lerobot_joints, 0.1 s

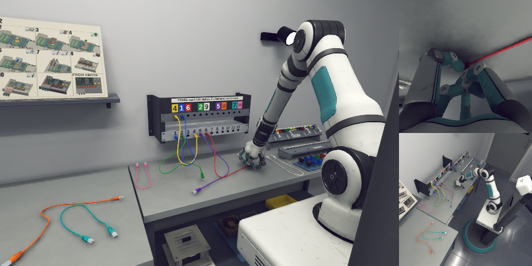R joints 21 33 109 29 15 -67, 641 -190 873, 43 -4 -90, 85 34 40, 21, tips 0 -17 131, -14 4 115, 11 15 133, -11 16 133, 21 7 90. Torso joints 654. Base. Camera -142 447 1308, 87 -40 -27, -41 -91 2
{"j1.pos": 21.1, "j2.pos": 33.3, "j3.pos": 108.8, "j4.pos": 28.8, "j5.pos": 14.7, "j6.pos": -66.8, "grip.pos": 13, "thumb_x.pos": 0.0, "thumb_y.pos": -16.8, "thumb_z.pos": 131.1, "index_x.pos": -13.7, "index_y.pos": 4.4, "index_z.pos": 115.1, "middle_x.pos": 11.1, "middle_y.pos": 15.4, "middle_z.pos": 132.8, "ring_x.pos": -11.1, "ring_y.pos": 15.8, "ring_z.pos": 133.0, "little_x.pos": 20.7, "little_y.pos": 7.1, "little_z.pos": 89.9, "t1.pos": 653.7, "forward.pos": 0.0, "left.pos": 0.0, "turn_left.pos": 0.0}

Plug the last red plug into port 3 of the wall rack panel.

{"j1.pos": 21.2, "j2.pos": 33.9, "j3.pos": 108.8, "j4.pos": 31.8, "j5.pos": 14.2, "j6.pos": -69.7, "grip.pos": 14, "thumb_x.pos": 0.0, "thumb_y.pos": -19.4, "thumb_z.pos": 133.0, "index_x.pos": -18.4, "index_y.pos": 6.3, "index_z.pos": 107.7, "middle_x.pos": 10.8, "middle_y.pos": 15.5, "middle_z.pos": 133.2, "ring_x.pos": -11.0, "ring_y.pos": 15.7, "ring_z.pos": 132.9, "little_x.pos": 20.4, "little_y.pos": 6.2, "little_z.pos": 93.3, "t1.pos": 653.4, "forward.pos": 0.1, "left.pos": 0.0, "turn_left.pos": 0.0}
